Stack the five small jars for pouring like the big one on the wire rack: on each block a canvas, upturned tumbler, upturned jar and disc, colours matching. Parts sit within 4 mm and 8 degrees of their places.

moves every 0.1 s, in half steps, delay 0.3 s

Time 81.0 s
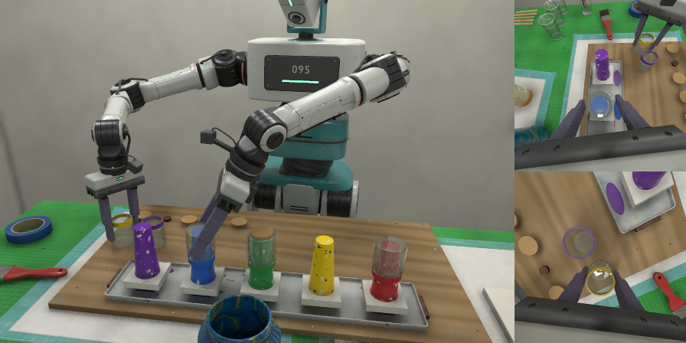C522 R414628465500600500431500427057e403554539 L469604416450586499498500600072e565528457

R500482500 L500490500
R500456500 L502478501
R503418500499502494500 L508456503498502506500
R513388499501504488500 L514440505495506514500
R540386492502506474500 L527432507491512523500
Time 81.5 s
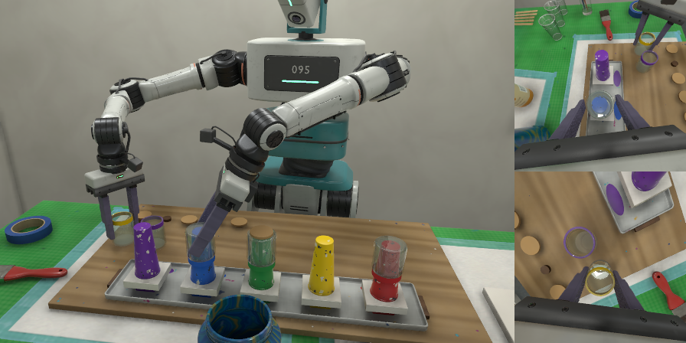C522 R414626465500600500431500427057e403554539 L469602416450586499498500600072e565528457

R573402484501510461500 L538436513491514530503
R598424477502512452500 L550446516491516533500
R612440475502512450500 L556454521490518535500
R617454471501514447500 L562464523489518536500
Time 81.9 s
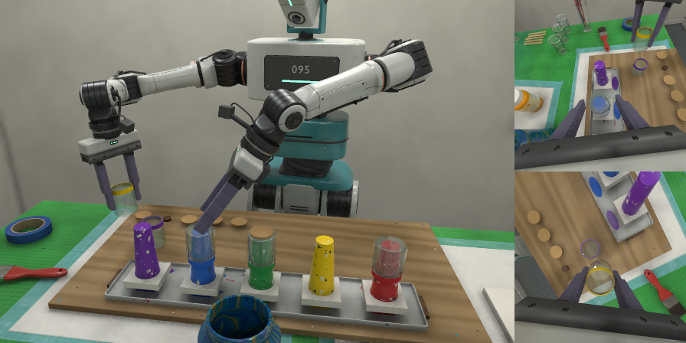C522 R420604464514599500429510430057e402548539 L474590418439579498503505600072e576521454

R620464471500514446500 L564472524489518539500
R617470471501514444500e509524491 L566478525489520539500
R616470470501514444500 L567482524487520538500
R613472470503514445500 L567486524487518538500
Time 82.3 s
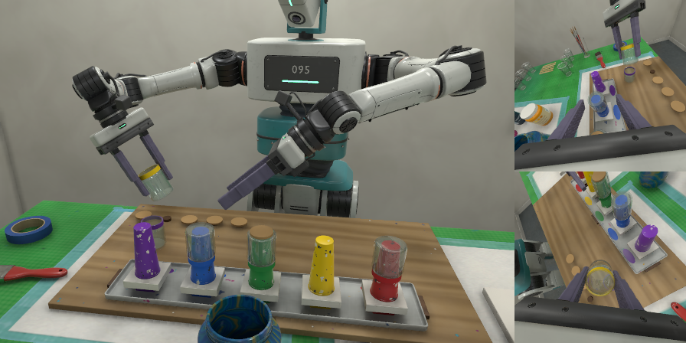C522 R444591458550586498432538437057e404550533 L486580422420561501513516598075e604524452

R614472472501514447500 L568488525490518537500
R613470470500516446500 L570490526489518536500
R613470470500516446500 L572492527487518538500
R614470469501514447500 L572494527489518536500
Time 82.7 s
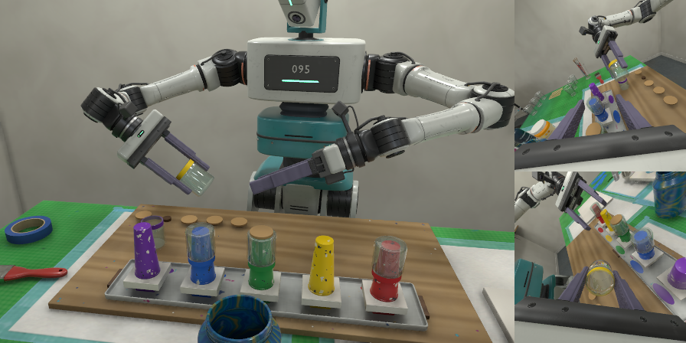C522 R469585452580559492447564445057e406557531 L501576427407536508519530593075e626544459

R612470468501512451500 L568496525489516532500e531542539
R604474469499512457500 L550498526491512526500e522526528
R590480474500510463500 L529498528493510520500
R563488484500506476500 L508498520496508512500
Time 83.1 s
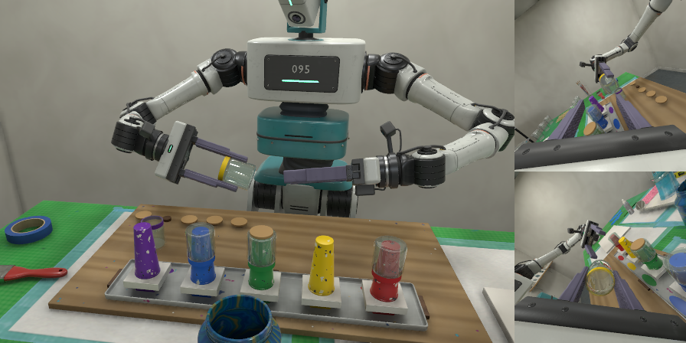C522 R494578445596524483471582450057e411569530 L517575433402512518521543588075e638560470

R536494491501504488500 L496502509498504506500
R515498496 L492500504
hold
R500500500498500499500
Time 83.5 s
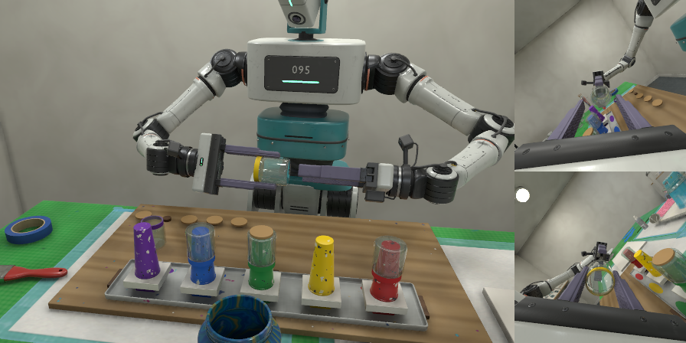C522 R511574440597501477488587451057e421581527 L522574437403500523520550584075e641564474

hold
hold
L485500504
L468500507
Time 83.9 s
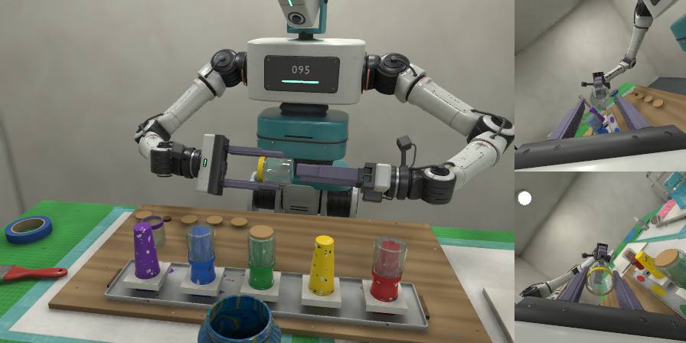C522 R513574440597500477489587451057e422582526 L522574438403500524520550584075e640565474

L456500510
L455500512
L460500511
L470500508500500500476
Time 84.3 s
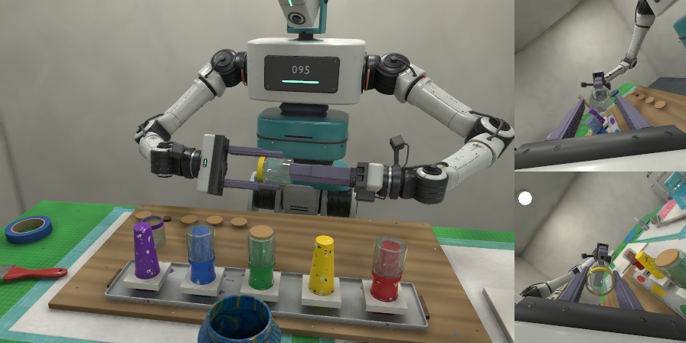C522 R513574440597500477489587451057e422582526 L517574439403500524520550584075e639566473

L485500504
L496500502
hold
hold
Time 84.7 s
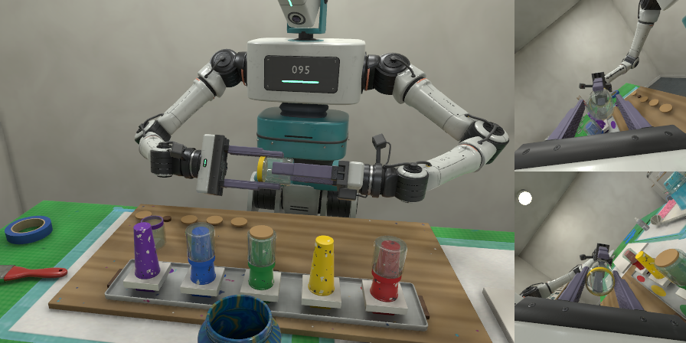C522 R513574440597500477489587451057e422582526 L509574441403500524521550584075e634568471

hold
R500500500500500500518
L500500500500500500493
L500500500500500500504
hold
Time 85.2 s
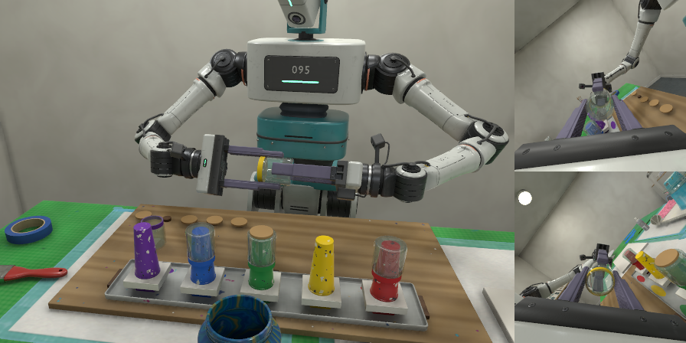C522 R513574440597500477489587451057e422582526 L509574441403500524521550584057e634568471

R497500500 L503498500
R488500503 L510498497
R470502508 L522500494
R440506518501500506500 L545502486499498494500
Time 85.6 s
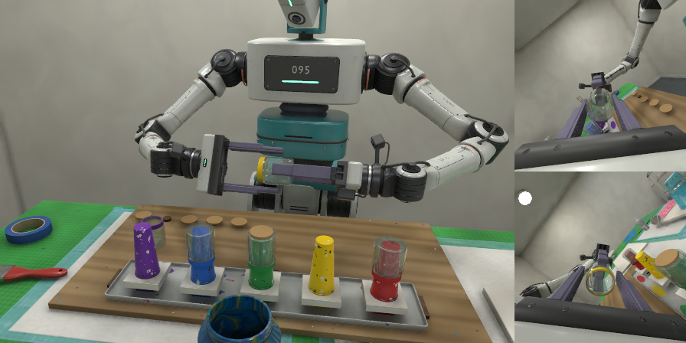C522 R513574440597500477489587451075e422582526 L509574441403500524521550584057e634568471

R412512530501500513489 L561504477501496486500
R397526544498500526500 L553506472501492468500
R394540554499498539500 L538510468501490454500
R398550559500496544500 L526512464500488448500e513416482
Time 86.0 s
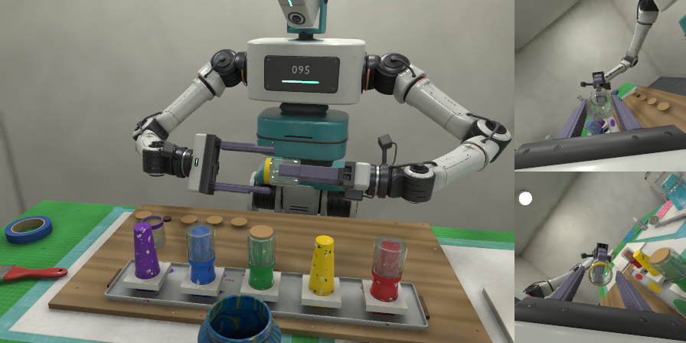C522 R505575442597501477487587452075e419580530 L514575439403502523521550584057e637566472

R403554563499498549500 L520514462501486447500
R407558564498498550500 L517512463501486447500
R409560565500498552500 L515510462501486447500
R407560564500498552500 L514510461501486444500
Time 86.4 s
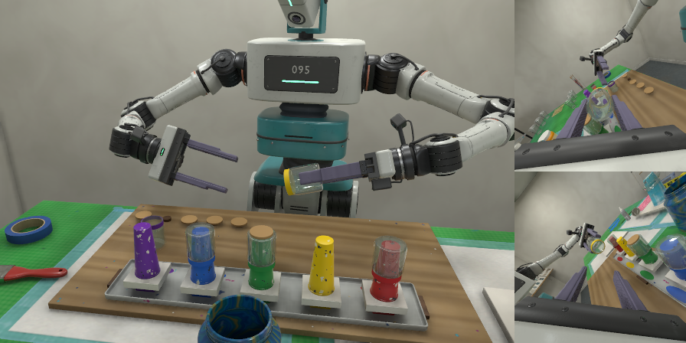C522 R483583453594526477466580451064e407569543 L524577432406531516529542586057e643552471

R407558564500498552500 L511510461501486444500
R405558562501498553500 L511508461501484444500
R404556564501498553500 L511508461501484444500
R403556566501496550500 L509506460500484446500e405430468
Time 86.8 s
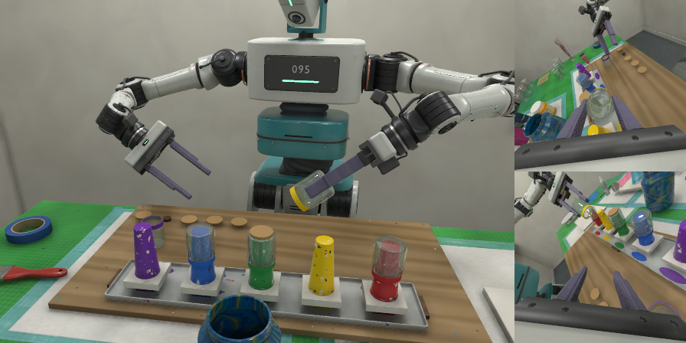C522 R462595467577559477438561450064e400554557 L527579424425566508534528590057e637536464

R401554564499498549500 L508506461500486446500e396442474
R403552563500498547500 L509508464500488448500e389458479
R411552562501498543500 L508514469501488454500
R429552547500500534500 L506518477500490463500
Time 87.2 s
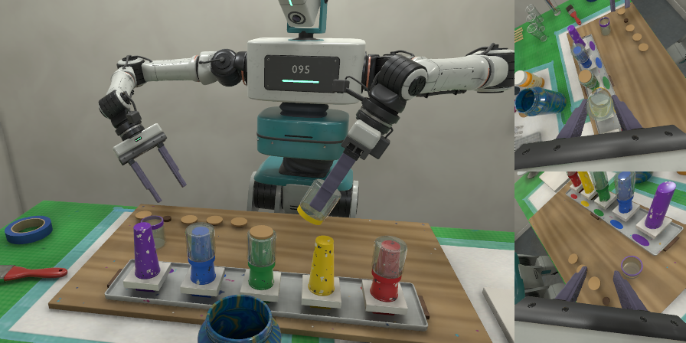C522 R441608481549584478421533449064e399538569 L529581415458591502532513594057e620522457

R448548534500500524500 L505520489498492472500
R472536519499500514500 L505516494498496482500
R488522506501500508500 L501510498
L502504501500500497500
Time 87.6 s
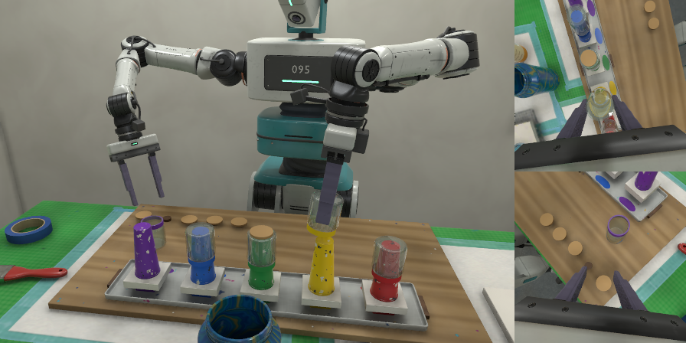C522 R422619493521595478415506448064e402524577 L531584409491600501526502597057e597516453

R500502500
hold
hold
R500506500 L498514499
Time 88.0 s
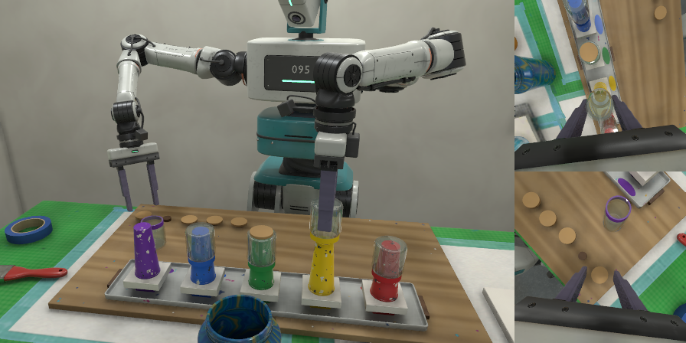C522 R419625496514597478415500448064e402524577 L532586408500600500524500597057e592516453

R502512501 L500532500
R500516503 L500548500
R499518502 L500554500
R500518500 L500556500
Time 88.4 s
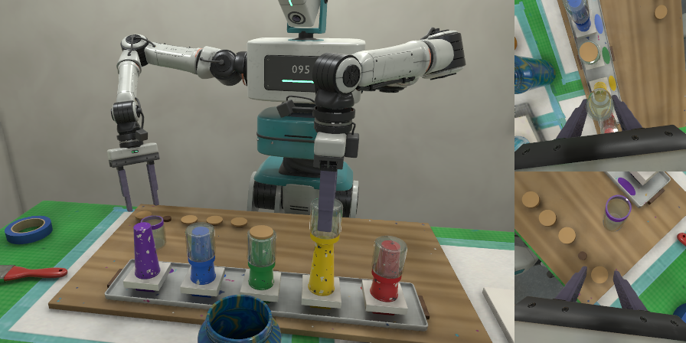C522 R418625496514597478415500448064e402524576 L532587408500600500524500597057e592517453

R500518500 L500554500
R500514500 L500542500
R500510500500500500479 L500528500500500500515
L499512502
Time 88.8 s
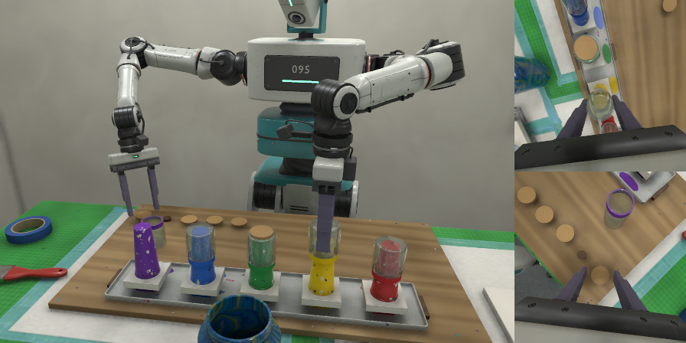C522 R418629496514597478415500448064e401526576 L532599408500600500524500597057e592522452

R500502500
L500504500
hold
R500500500500500500496
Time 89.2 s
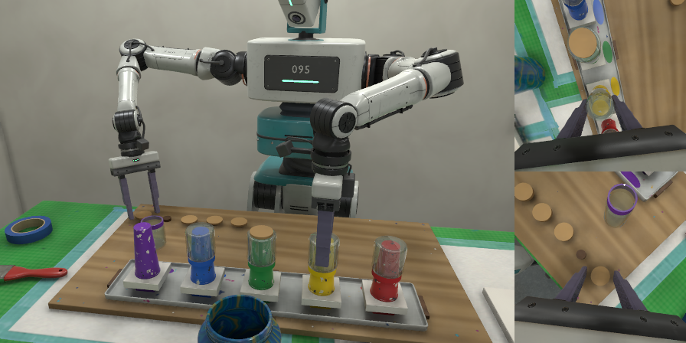C522 R419631496514597478415500448064e401528575 L532605408500600500524500597057e592525451

R500498500 L500494500
R500490500 L500476500
R502476497 L500450500
R514452481500498500500 L500414500
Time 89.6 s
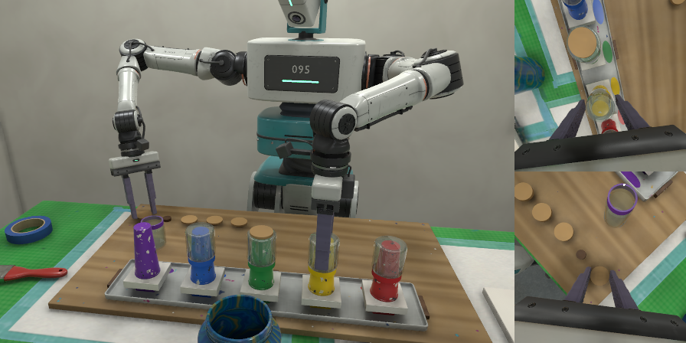C522 R419631496514597478415500448045e401528575 L532605408500600500524500597072e592525451

R527434460500496500500 L495386506502500501491
R542434439500494500500 L473394534502500504500
R553440420500492500500 L448424566501500506500e495452514
R558450413500492500500e492610423 L431472588503500507500e490466510
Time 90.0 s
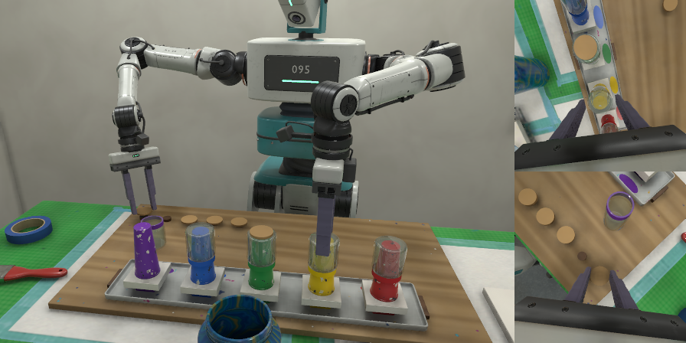C522 R420626494514597478415500448045e401526576 L532595408500600500524500597072e592520452

R556460412500492500500 L423514600504500508500e485490504
R558462409500492500500 L422542604504500508500
R562462407500492500500 L422554601503500510500
R565460406499490502500 L423560600503500510500
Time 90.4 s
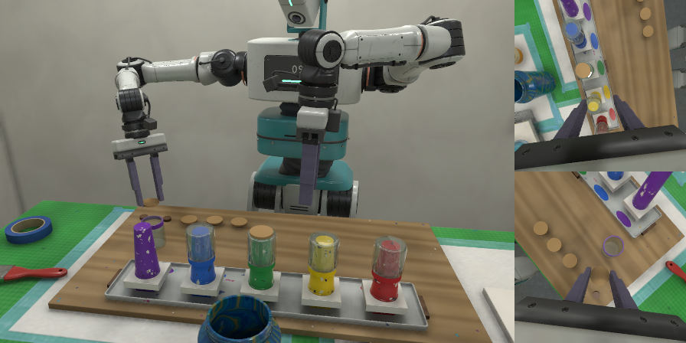C522 R430613479515597479418500443045e399544565 L522578420496600500524501597063e591511455

R566460405497490500500 L424562598505500511500
R566460402498490499500 L427562598505500511500
R567460400500490500500 L424562598503500510500
R567458400499490502500 L424562598503500510500
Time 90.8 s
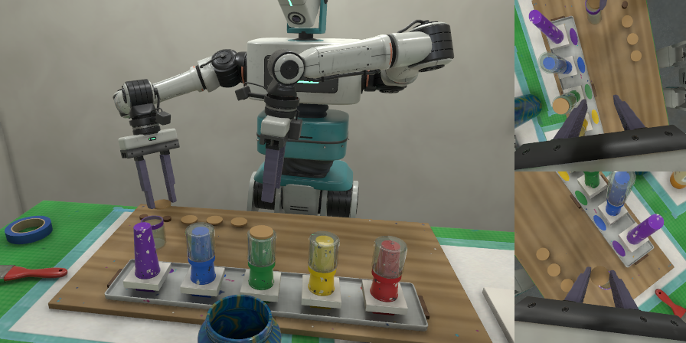C522 R444604459516597480422500438045e405560538 L505589442490599502524500597063e585513455

R566458402497492500500 L425562596502500511500
R562462407497492500500 L425560596502500511500
R557468418497494500500 L426562595503500510500e425530525
R544484433497496500500 L433564585501500508500e426528530
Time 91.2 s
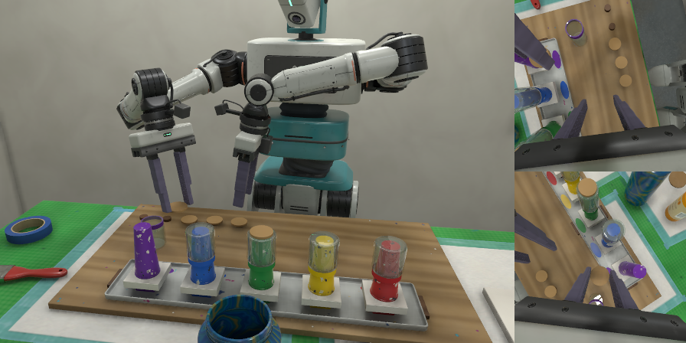C522 R458595437518597482427501432045e417559512 L489603464484599504524500597063e572519455

R532502449497496498500 L443562572500500507500e436534530
R519514470 L464550546501500506500e462532519
R508514486 L484534518
L498516503
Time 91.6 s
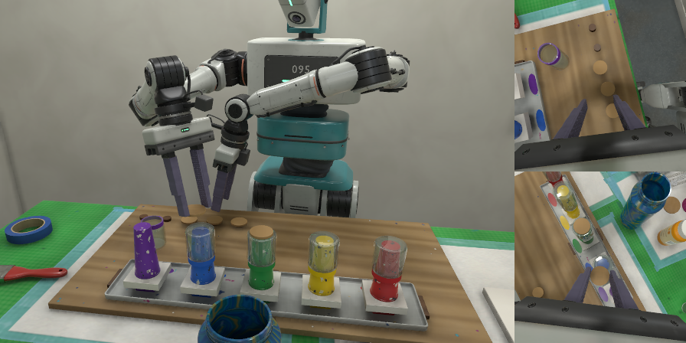C522 R470588419518597483430500428045e432552495 L473616484477597506523500597063e556525461

L500506500
hold
hold
R500506500 L500508497
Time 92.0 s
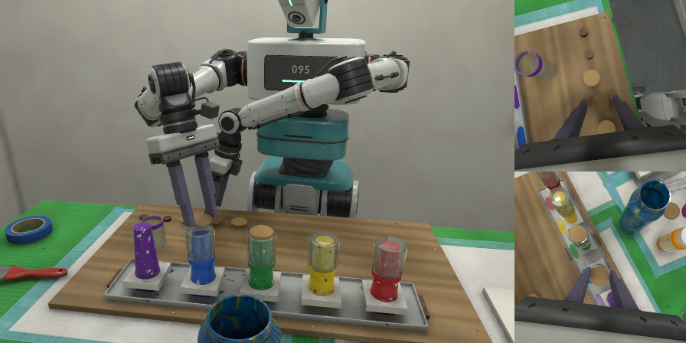C522 R473590415519597482431500428045e435552493 L468625491475597506523500597063e550530464

R500512500 L500516497
R497516500 L501522498
R497516500 L500524500
R500514500 L500522500
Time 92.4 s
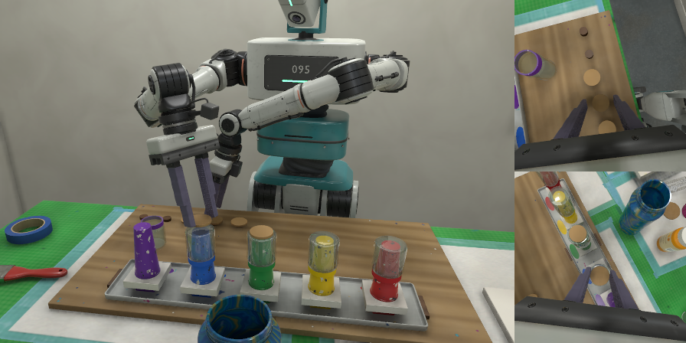C522 R473591415519596482431500428045e435552493 L468626490475597506523500597063e550531464

R500510500500500500516 L500516500500500500479
hold
L500502500
R500500500
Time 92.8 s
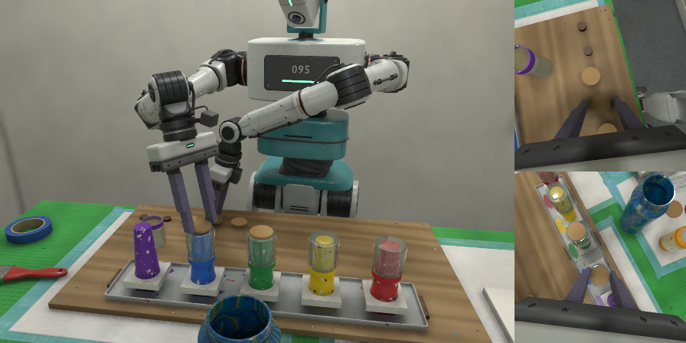C522 R472594415519596482431500428045e435554494 L468631490475597506523500597063e550534464

hold
hold
R500498500 L501498498500500500497
R500492500 L501484498500500500497
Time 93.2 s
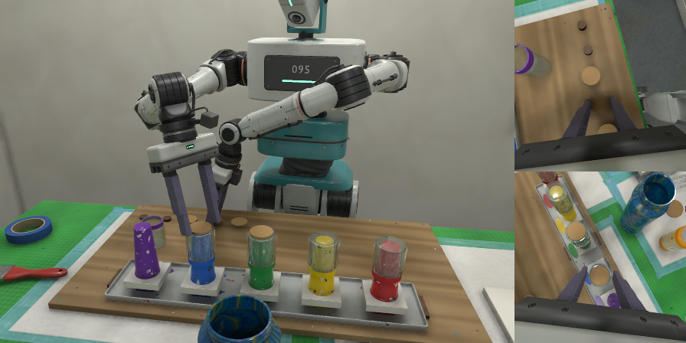C522 R472595415519596482431500428061e434554494 L468631490475597506523500597045e550535464

R496484505 L506466492500500500497
R484482523500498503500 L522442469500498500497
R465488541502496504500 L541426443500496500497
R452504559505492506500 L560430420500492500500
R444522571507490507515 L570444407500492500500
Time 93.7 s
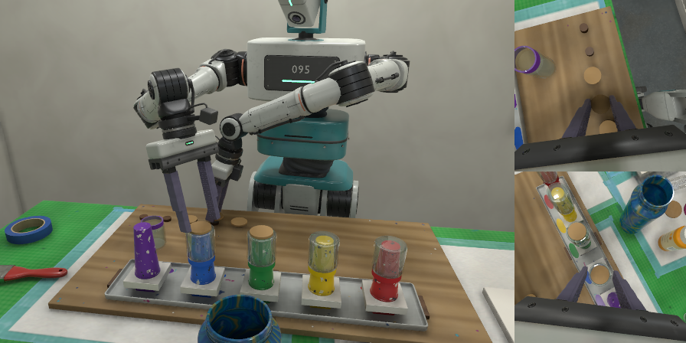C522 R472592416519597482431500428061e434553494 L469626489475597506523500597044e551532463

R442532574509488509500 L574454401501492498500
R440532573509488509500 L575458399501490498500
R440530573509488511500e452498556 L578458399501490498500
R439530574509486511500e453492558 L578458399500490500500
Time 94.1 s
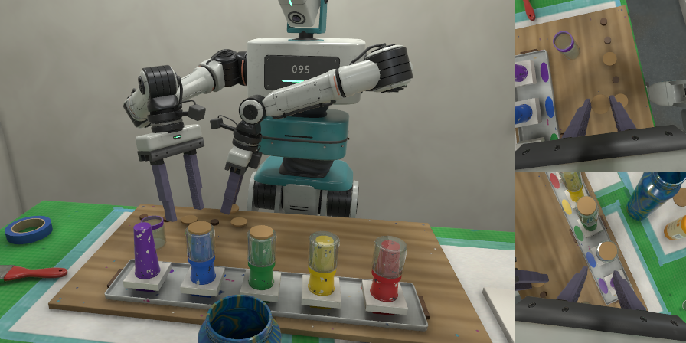C522 R461595430515598486435499424061e425555502 L483612471474596504518500598044e568523456

R439530574510486510500e458494558 L577458397500490500500
R442532574510488510500 L577458397500490497500
R445534566509490509500 L577458397500490497500e558488505
R451532558507490507500 L577458397500490500500e553488506
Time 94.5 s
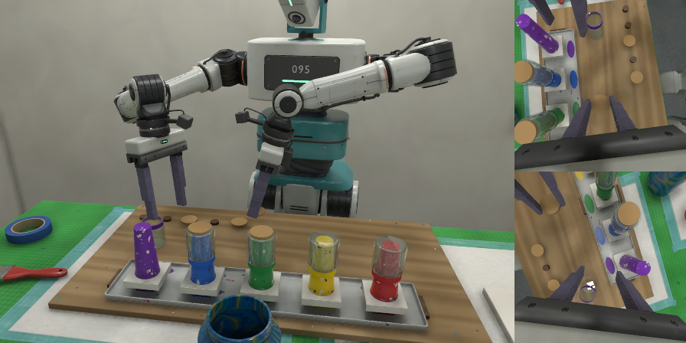C522 R448601446508599493444498417076e414556515 L500602448474596503510500599044e588520452

R463534545505492506500 L577460397500490500500
R476534530504494505500 L574462401498492499500
R488526513 L565476414498494499500
R496516505 L552490432498494499500
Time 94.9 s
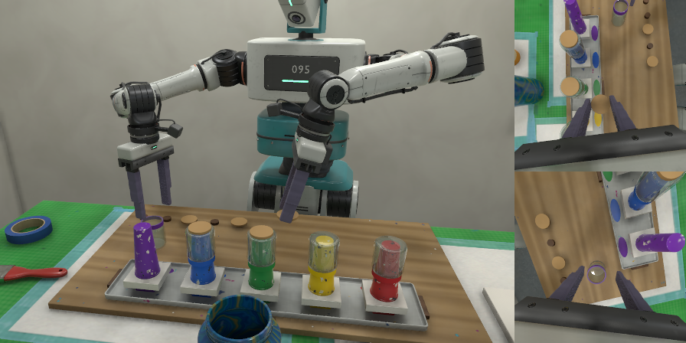C522 R436608459502600498450499413076e407555527 L516593426473596501503500600044e602518453

R499506502502500501500 L533506457
L514514481
hold
hold
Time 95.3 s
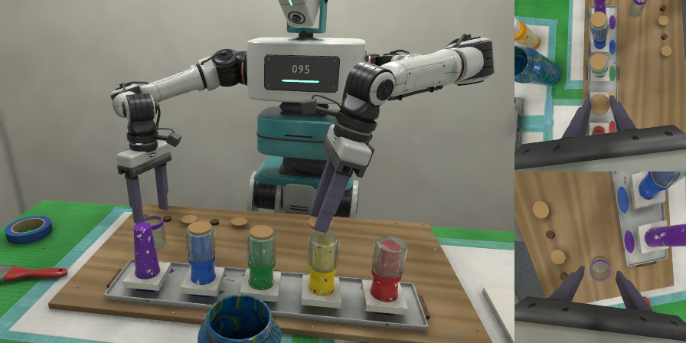C522 R434613462500600500452500412076e406556531 L530589409474596500498500600044e607519454

L500500500500498500500
hold
R500504500 L498502499
R500520500 L497506500
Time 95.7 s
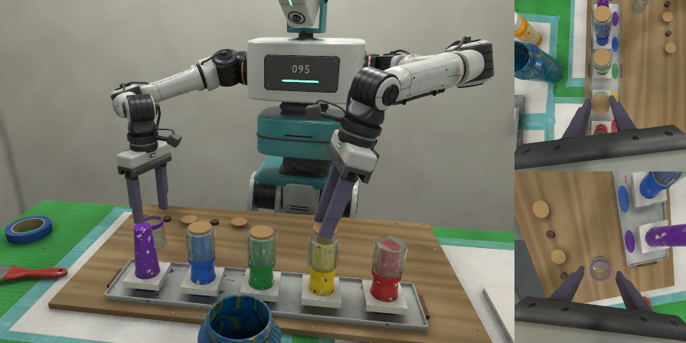C522 R434613462500600500452500412076e406556531 L530590408474597499498500600044e608520454

R500538500 L499510502
R501550498 L502514501
R500556500 L502516501
R500550500 L500512500
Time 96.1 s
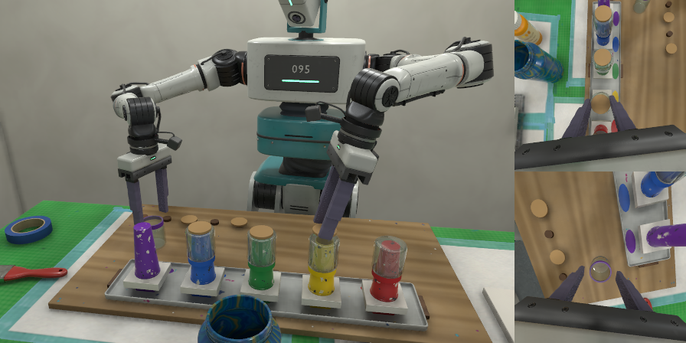C522 R434616462500600500452500412076e406556531 L530591408474597499497500600044e607521453

R500536500498500499477 L498508499500500500516
R500518500
L500502500
R500500500
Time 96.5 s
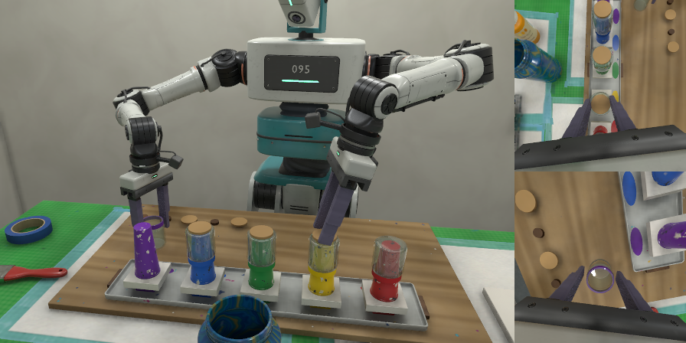C522 R434627462500600500452500412076e407560532 L530594408474597499497500600044e608522453

hold
hold
R502498501500500500494 L500498500
R502490501 L502486501
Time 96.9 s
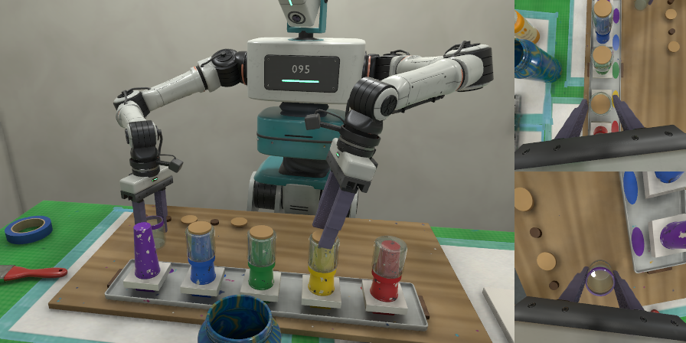C522 R434628462500600500452500412056e407561533 L530594408474597499497500600060e607522453

R504476498 L503470502503498502500
R520450497496502495500 L507460515515490511500
R542428493493502490500 L511456525529482521500
R570418492488502482500 L515460533539476528500
R593422491484504474500 L515468533543472533500
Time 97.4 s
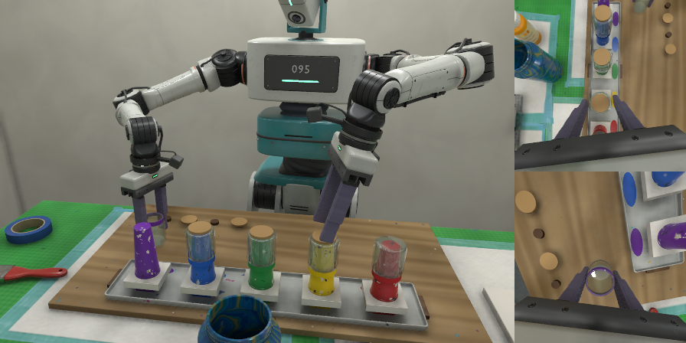C522 R435625462501600499452500412056e407560532 L531590408472596501496498600060e608521453

R604428489482504470500 L515472533546470536500
R609434490481504469500 L515474533547470534515
R613436488479504468500 L515476531545470533500
R613438488479504468500 L515478531544470534500e561534529
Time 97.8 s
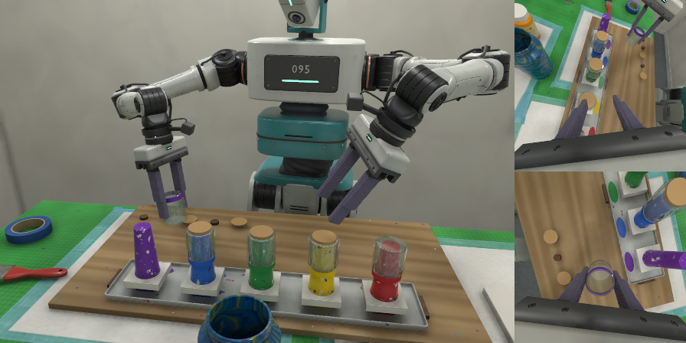C522 R451608460516598489450498414056e406557532 L534582415450584520481467593060e618525455

R610436488479504468500 L516478529546470536500
R610436488479504465500 L517478527547470534500
R608434487477504464500 L517478525545472533500
R610434488479504465500 L518480523544472534500
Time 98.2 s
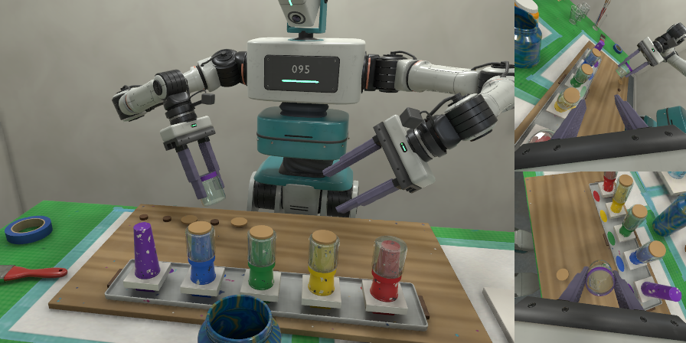C522 R476594458537589473446497416056e406558532 L537577422425559530475433570075e631533461

R609434490477506466500 L518480523544470534500
R607432489477506466500 L521480522544470534500
R607430489479504468500 L522478524544470534500
R607432489479504470500 L521478522544470534500
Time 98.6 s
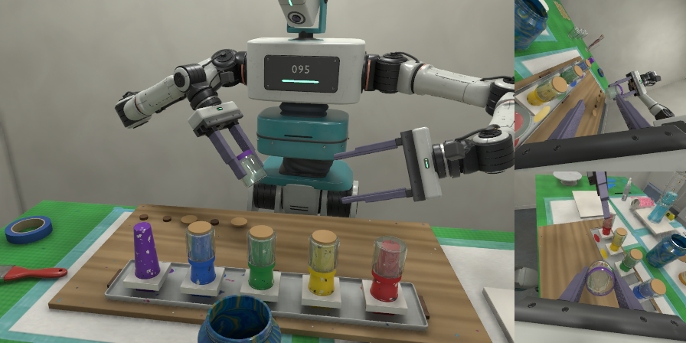C522 R500580455557571458443498418056e409563528 L541572427407527527484409537075e643542470

R601440487483504473500 L518476526544472534500
R593448488485502477500 L514476528541474532500
R576466484487502481500 L505478524534478527500
R558484481491502486500 L498484520529482521500
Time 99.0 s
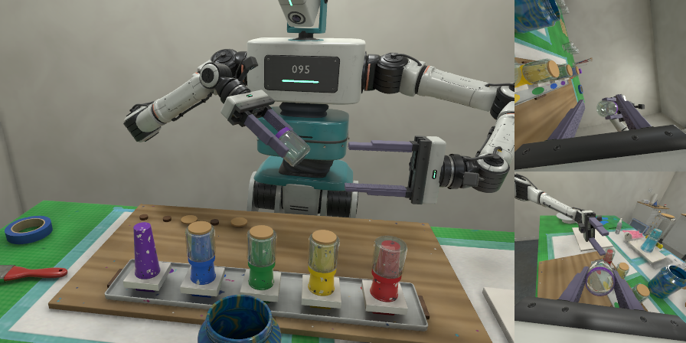C522 R523565452569549446439499421056e418570519 L546568432400496508504400503075e655547483

R535494483494502491500 L493488513519488514500
R517500490 L495492506510494507500
R505502496498500499500 L498496503505498504500
hold
